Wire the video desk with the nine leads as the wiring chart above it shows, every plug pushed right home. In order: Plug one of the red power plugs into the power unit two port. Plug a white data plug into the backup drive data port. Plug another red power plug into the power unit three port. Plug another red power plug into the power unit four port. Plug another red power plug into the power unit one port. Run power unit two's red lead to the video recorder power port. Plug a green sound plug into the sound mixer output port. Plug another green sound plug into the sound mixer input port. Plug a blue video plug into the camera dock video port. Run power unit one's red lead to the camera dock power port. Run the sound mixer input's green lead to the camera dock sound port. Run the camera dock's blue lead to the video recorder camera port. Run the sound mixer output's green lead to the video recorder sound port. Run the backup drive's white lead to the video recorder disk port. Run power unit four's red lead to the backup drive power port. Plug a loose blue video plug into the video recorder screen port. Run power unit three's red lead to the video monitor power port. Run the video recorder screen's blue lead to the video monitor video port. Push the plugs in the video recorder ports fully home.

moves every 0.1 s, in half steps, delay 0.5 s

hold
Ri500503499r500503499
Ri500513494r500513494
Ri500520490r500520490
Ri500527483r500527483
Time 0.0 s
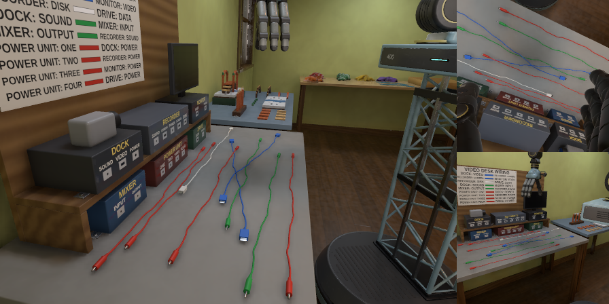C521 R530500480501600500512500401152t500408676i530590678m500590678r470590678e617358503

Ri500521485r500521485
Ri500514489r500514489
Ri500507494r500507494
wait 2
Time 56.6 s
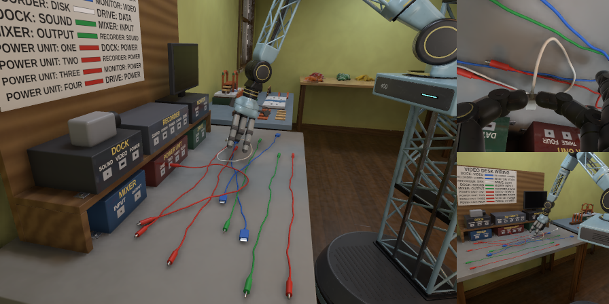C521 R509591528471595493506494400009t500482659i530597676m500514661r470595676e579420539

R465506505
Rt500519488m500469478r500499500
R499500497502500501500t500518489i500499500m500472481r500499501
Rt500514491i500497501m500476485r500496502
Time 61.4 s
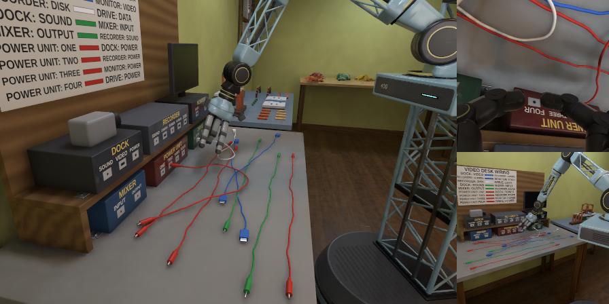C521 R482589505461591487521494402019t500478658i530625657m500520660r470622659e569429530

R496506394497468501500
R498504391497466501500
R497504392498466499500
R496502394498468499500
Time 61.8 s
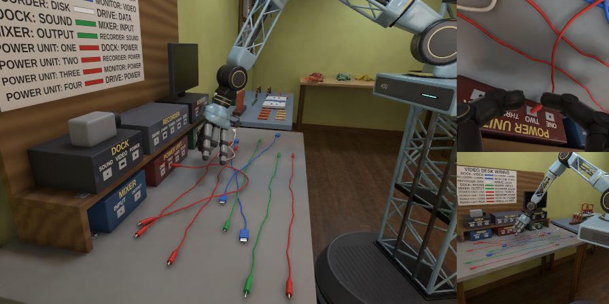C521 R481592482466592478542494410019t500478658i530625657m500520660r470622659e565435528

R498500391498470499500
R499498389498470499500
R498496391500470500500
R497496392500472500500
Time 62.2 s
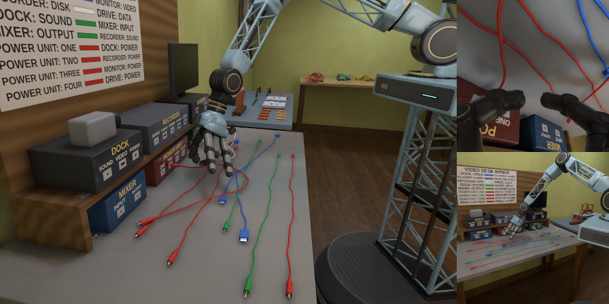C521 R480593459473592470563493423019t500478658i530625657m500520660r470622659e560444527

R499494389498474499500
R498494391498478499500
R497492392500478500500
R496490390500480500500
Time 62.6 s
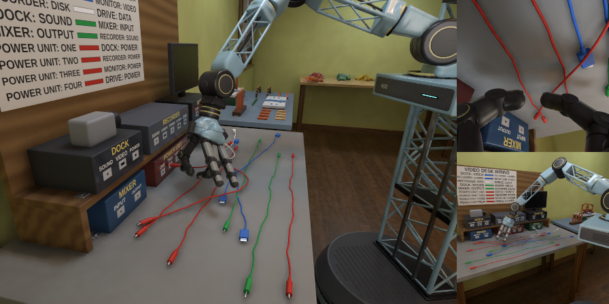C521 R480593436482592465579492439019t500478658i530625657m500520660r470622659e554454522

R496492390498482499500
R495494391500482500500
R498498391499482502500
R497508392499480502500
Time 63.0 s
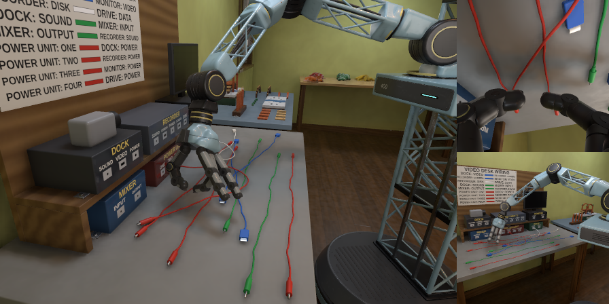C521 R479592415488592462587491452019t500478658i530625657m500520660r470622659e551461514

R496522406500482500500
R497542436500484500500
R498546467499488502500
R500528493
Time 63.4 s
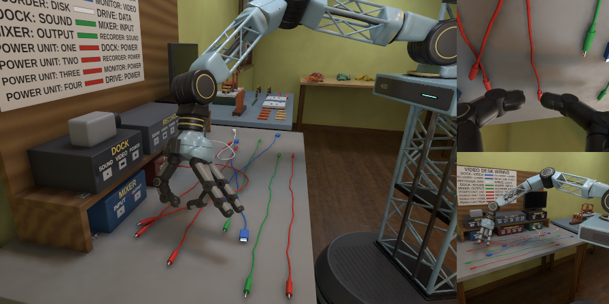C521 R478590389495592461594491467019t500478658i530625657m500520660r470622659e547472495

R500508500
hold
hold
R496516502
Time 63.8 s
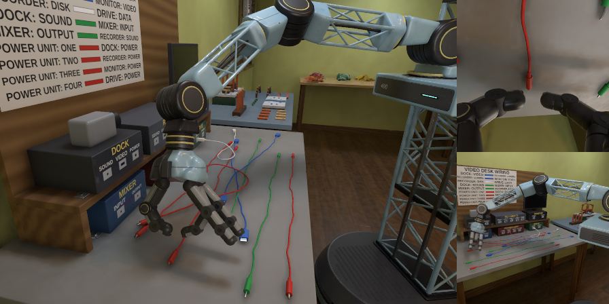C521 R478596375501592461597490478019t500478658i530625657m500520660r470622659e546483483

R496532502
R499540502
R500532500
R499518502
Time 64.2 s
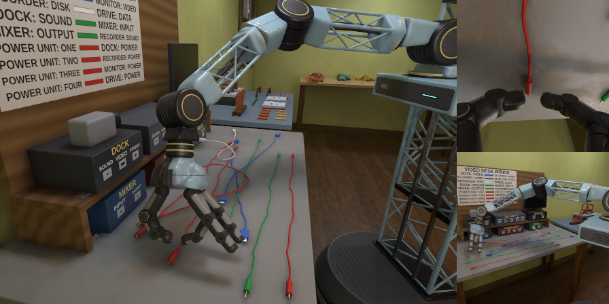C521 R478599374500592460597491479019t500478658i530625657m500520660r470622659e546486481

R499510502t500502500m500499500r500502498
Rt500504501m500495500
R502510501
Rm500495500r500503497
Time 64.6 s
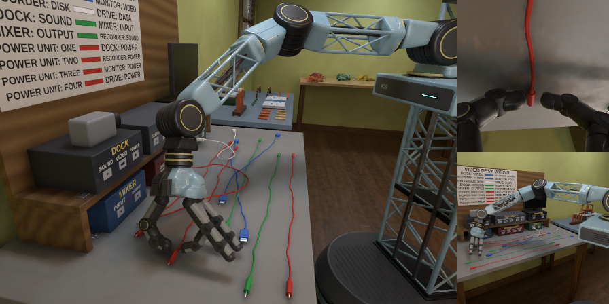C521 R477606374500592460597491479019t500478658i530625657m500520660r470622659e546491480

Rt500502501m500495500
Rt500502501m500495500
R504510500499500497500t500502501m500495500
Rt500503501m500495500
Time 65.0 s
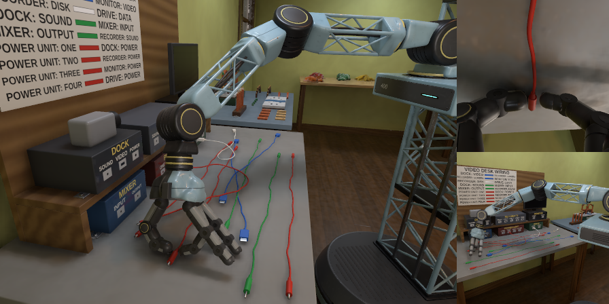C521 R477606375500592460597491479014t500481656i530625657m500518660r470621660e546492480

Rt500501500i500499501m500495497r500503497
Rt500508495i500495504m500484489r500500499
Rt500515491i500493506m500474481r500497503
Rt500517490i500492506m500472479r500494504
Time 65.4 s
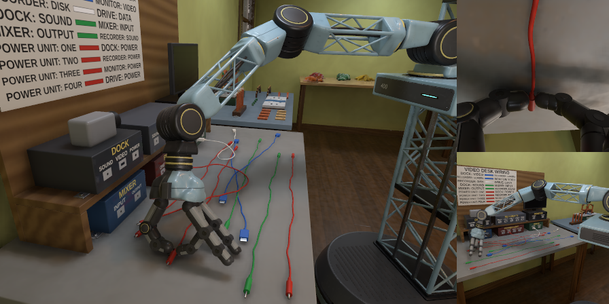C521 R477606375499592460597491479005t500483656i530625657m500512660r470621661e546492480

Rt500518490i500492506m500471478r500494504
Ri500492506r500493505
Rt500519489i500492506r500492505
Rm500470478r500492505
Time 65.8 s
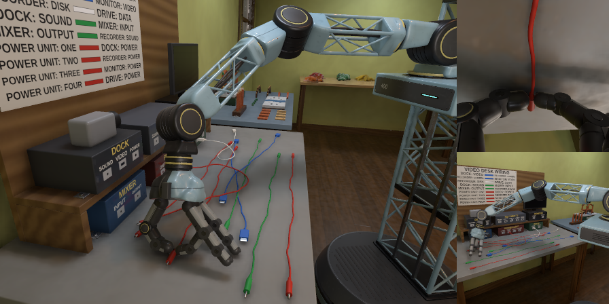C521 R477606375500592460597491479005t500483656i530622660m500511660r470618663e546492480

hold
Rt500518489i500492506m500470477r500494503
R504510498
R504504498r500495503
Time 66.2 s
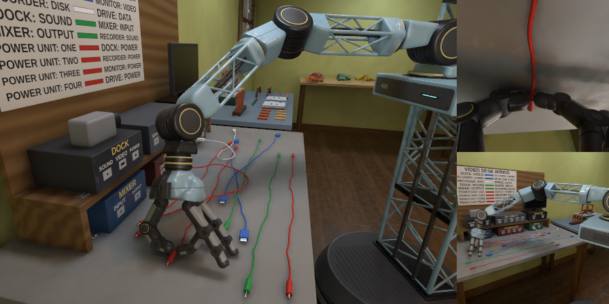C521 R477606375500592460597490479004t500483657i530618662m500511660r470611668e546492480

R503494499r500495502
R501484498i500492506
R500472500i500492505e500480512
R500458500t500517489i500492505m500472479r500497501e500472512
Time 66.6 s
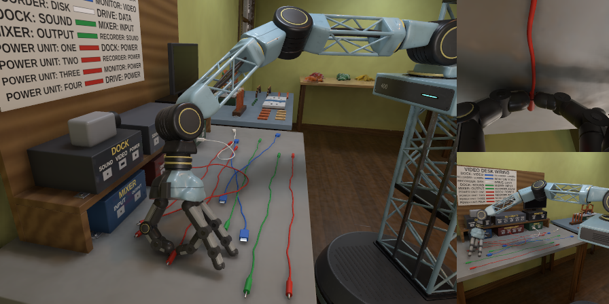C521 R477606375501592460597490479004t500484657i530617664m500511661r470601673e546492480

R500450500t500514491i500492505m500476483r500495502e501466510
R502466501t500511494i500492505m500481488r500492503e500478507
Rt500508495i500493504m500485490r500496502
R499500502i500498501r500501500
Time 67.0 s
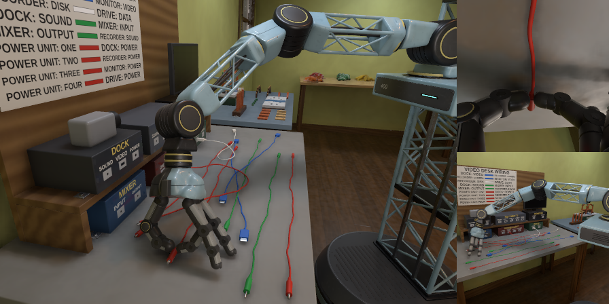C521 R477603374501592460597490479004t500484657i530609669m500511661r470596676e546490481

hold
R500494500
R500480504500504500500r500502499
R501462514500510500500
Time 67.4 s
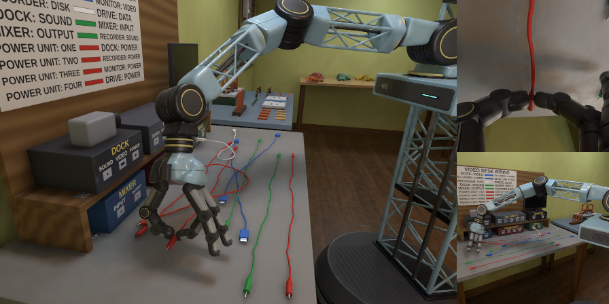C521 R477596375500592460597491479004t500484658i530600675m500511661r470590678e546485482

R505456544501520498500
R506462575499530497500t500510494m500484489r500501499
R505476597499534497500t500512493m500481487
R505488604499534497500t500513492m500478485
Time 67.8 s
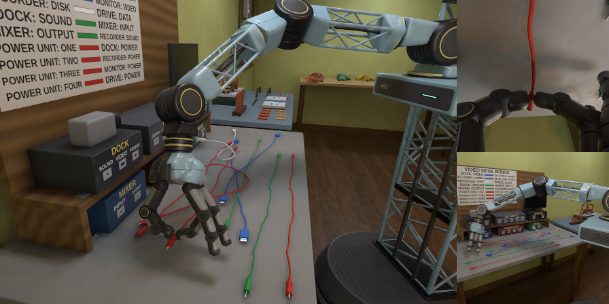C521 R477596375500592460597490479004t500484658i530600675m500511661r470592678e546485483

R507498605499534497500t500515490m500476482r500501500
R507502608499532497500t500517489m500473480
R506500607499532497500t500519487m500471477
R506500607499534497500
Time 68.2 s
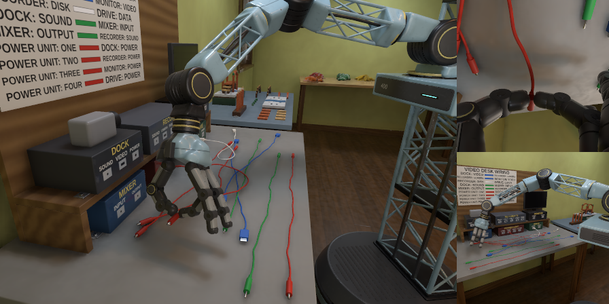C521 R478588386494592460592490462004t500484658i530600675m500511661r470593677e547473491

R507498605499536497500
R507498605499536497500
R504494606499536497500
R504494606499536497500
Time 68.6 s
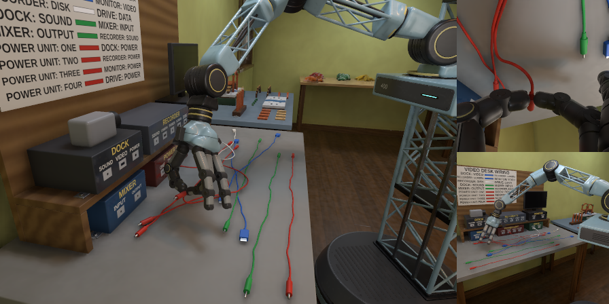C521 R479587411484591462578488438004t500484658i530600675m500511661r470595676e552455506

R507492605499536497500
R507490605500534500500
R507490605500534500500
R507488605499534497500
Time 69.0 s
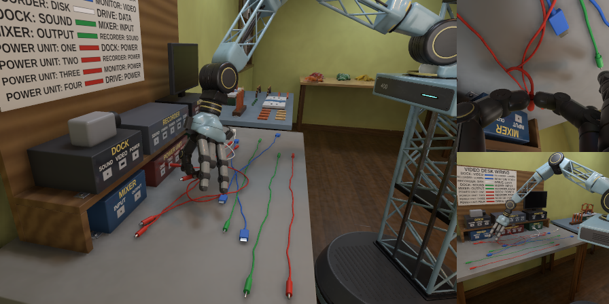C521 R480586434476591467558486420004t500484658i530600675m500511661r470595676e558442513

R507490605499534497500
R507490605500532500500
R507492605500532500500
R503496603498532499500
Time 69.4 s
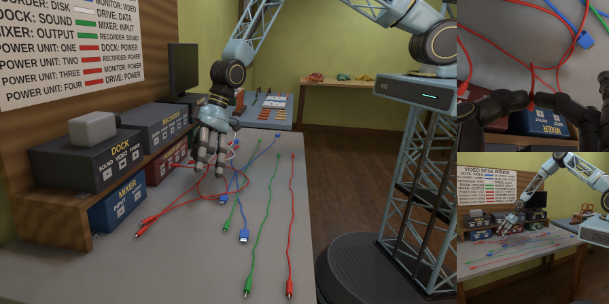C521 R482584457468591473535485408004t500484658i530600675m500511661r470595676e564431515

R499512591498534499500
R489530567500534500500
R474556517501524498500
R465572477501512498500
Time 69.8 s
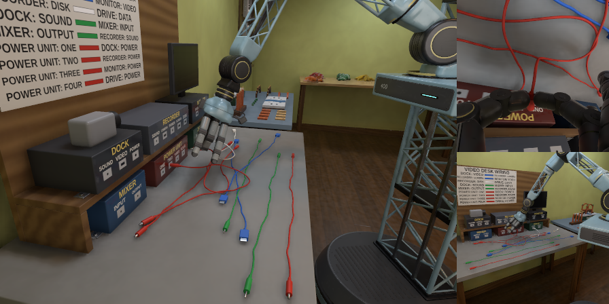C521 R483582479463591480512484402004t500484658i530600675m500511661r470595676e569424519

R469568466
R478548469
R488524481
R495508493t500518488m500473480r500499500
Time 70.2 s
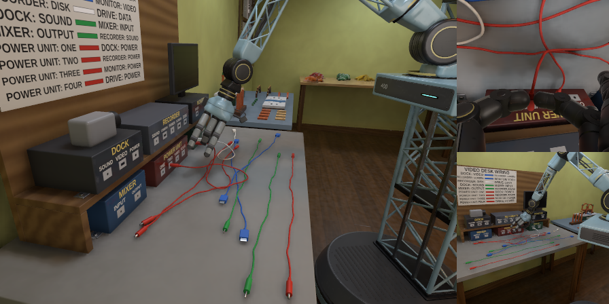C521 R481588493460591487490482402004t500484658i530600675m500511661r470595676e567427516

Rt500515490i500498501m500477485r500496501
Rt500511493i500497502m500482489r500494502
Rt500509494i500498501m500486492r500497501
R497502501i500500499r500501500
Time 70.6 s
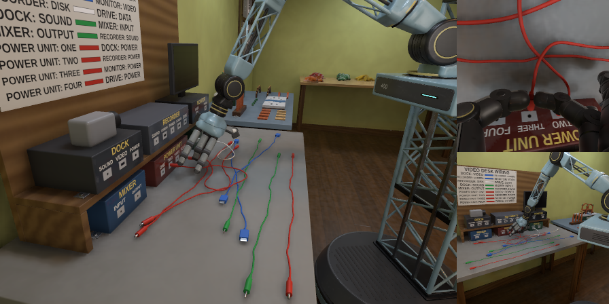C521 R475599488460591489488482402004t500484658i530600675m500511661r470595676e560436508

R484502504501502503500i500503498r500503499
R471502506i500501499r500503499
R467502506501502503500i500498501r500502499
R473500507
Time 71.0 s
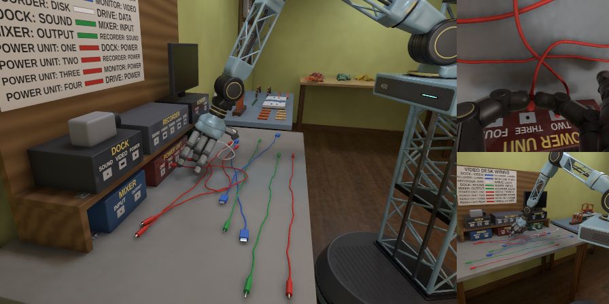C521 R475599487460591489488483402004t500484658i530598676m500511661r470590678e560436508

R481500505
R485500503
R487500502
R487498502t500510494m500484491r500501500
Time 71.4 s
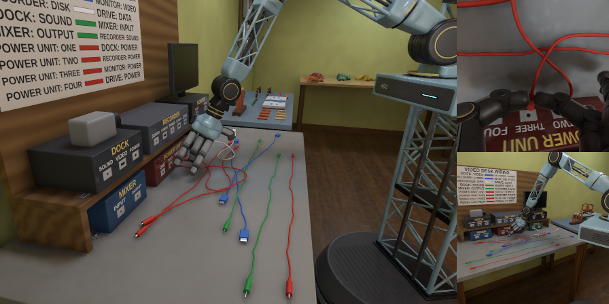C521 R471599488459591489487483402004t500484658i530599675m500511661r470593677e559437508

R487496502t500512492m500481488
R487496502t500514491m500478486
R488496500t500515490m500476484
Rt500517488m500473481
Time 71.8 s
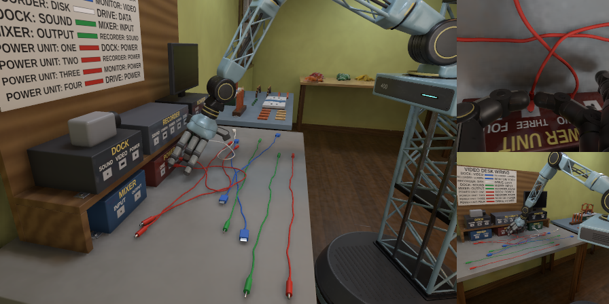C521 R467599489459590490487483402004t500484658i530597676m500511661r470593676e558440509

Rt500519487m500471478
R491496500499500502500
hold
hold
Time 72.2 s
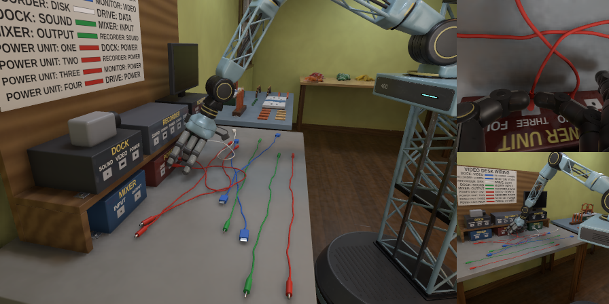C521 R467599489459591490487483402004t500484658i530597676m500511661r470595676e558440509

R496500500t500514491m500478486
R498500499t500504498m500493497
Rt500499500m500500501
Rm500501500
Rt500499500
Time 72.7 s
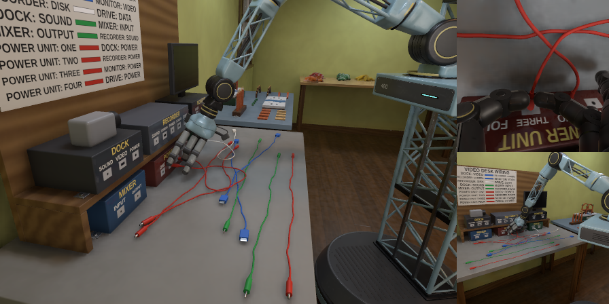C521 R467599489459590490487483402004t500484658i530597676m500511661r470595676e558440510

Rt500498500m500502500
Rt500496500m500504500
Rt500493500i500510494m500509499r500511494
Rt500495500i500516490r500519489
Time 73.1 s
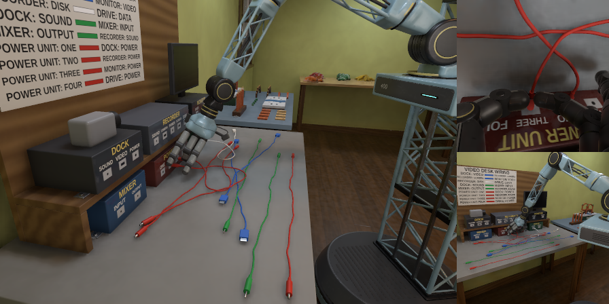C521 R467599489458590490487483402005t500483658i530597676m500511661r470595676e558440509

Rt500498500i500520487m500505499r500520488
Ri500517488m500501500r500518488
R500500500500498500500i500511492
R498502499502488501500i500507494r500508494
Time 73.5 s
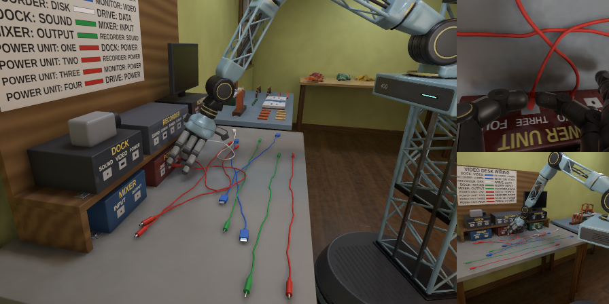C521 R466599489458590489487483402013t500479658i530599675m500516661r470597675e558440509

R497504501502478504500t500503500i500504496m500498500r500504496
R497504501502474504500t500505500m500495500
R497502498501478503500m500495500
R497502498499488502500t500504500m500495500
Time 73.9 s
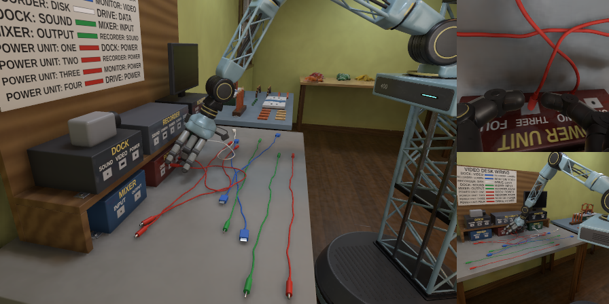C521 R466599489458590489487483402020t500477658i530620661m500520660r470620661e558440510

Rt500503500m500499500
R499500502t500499500m500499499
Rt500506496i500498502m500487493r500497503
R497500501t500513492i500496504m500476485r500495505
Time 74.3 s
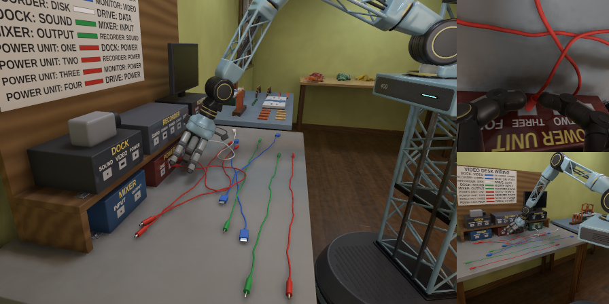C521 R466600489458590485502484401014t500480658i530624657m500517660r470624658e558442516

R497500501t500517489i500493506m500472481r500492506
R496498500i500492506m500474483r500492506
R496498500500498500500t500519489i500492506m500474483r500492506
Ri500492506r500492505
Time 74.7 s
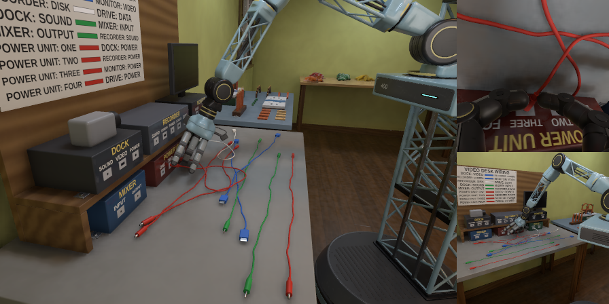C521 R466600489459589483506484401010t500482658i530624657m500515660r470624657e558444521

Ri500492505r500492505
Ri500492505r500492505
R495498497t500518488i500492505r500492505
R495500497499502502500i500492505r500492505
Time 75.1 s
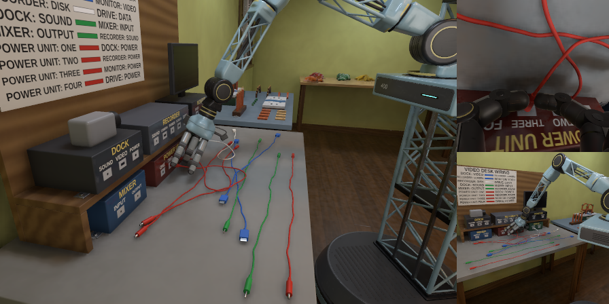C521 R466600489459589483505484401005t500483657i530616663m500511658r470615664e558444521

R496502495501508503500i500492504r500491504
R496502495501512505500i500492504r500493503
R495500497501512505500
R492500498501510503500
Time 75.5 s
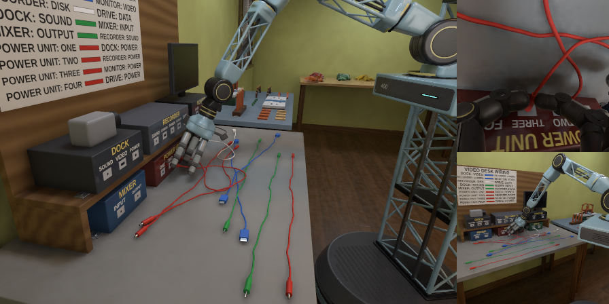C521 R466600489459590483506484401005t500484657i530607670m500512658r470606670e558444522

R488500500
R484498500
R480496502502500501500
R480496502
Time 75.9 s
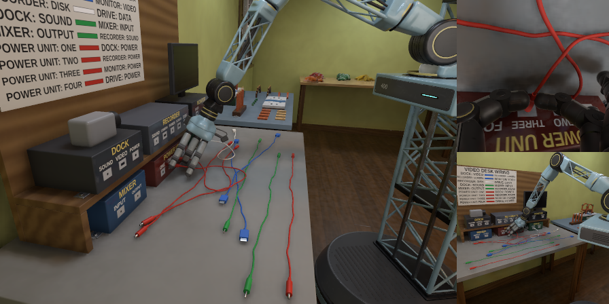C521 R465601489455588486499484401005t500484657i530597675m500512658r470596675e558442513

hold
R488498500
hold
hold
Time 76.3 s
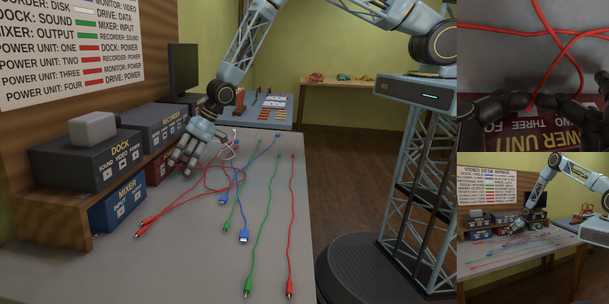C521 R464601489454588488497485401005t500484657i530595676m500512658r470595676e557442510

R493498500t500512493m500481489
R499500502t500503499m500494498
Rt500499500m500499500
Rm500499500
Rt500499499m500499499
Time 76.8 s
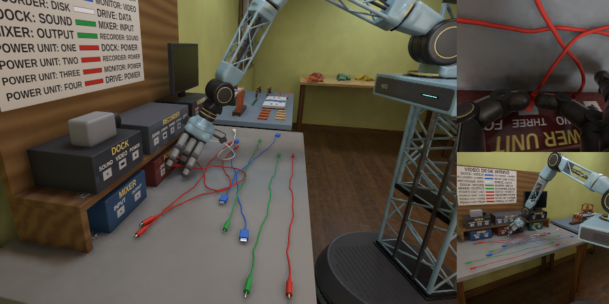C521 R464601489454588488497485401005t500484657i530595676m500512658r470595676e557443509

Rm500500499
R500502500t500496499m500502499
Rt500495500i500512494m500506500r500512494
Rt500495501i500517491m500507501r500517491
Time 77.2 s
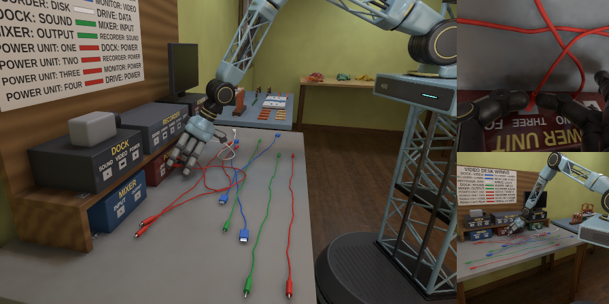C521 R464601489454588488497485401008t500482657i530595676m500514659r470595676e557442509

Rt500498501i500516490m500505501r500517490
R503496499t500500501i500515489m500501501r500516489
R510484499i500513490r500513490
R518468492500498500500t500499501i500510492m500501501
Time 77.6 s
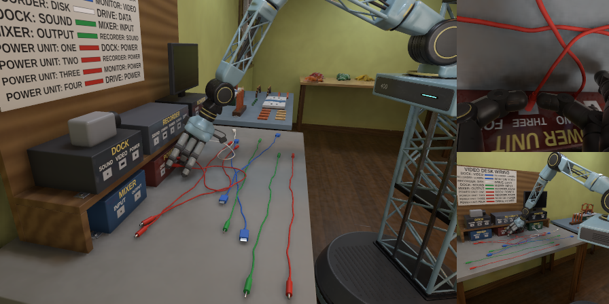C521 R464601489454588488497485401014t500479656i530598675m500516658r470598675e557443510

R525448473500494500500r500505496
R525442448501488498500
R512460419501484498500i500501499
R498488395501482498500i500501499
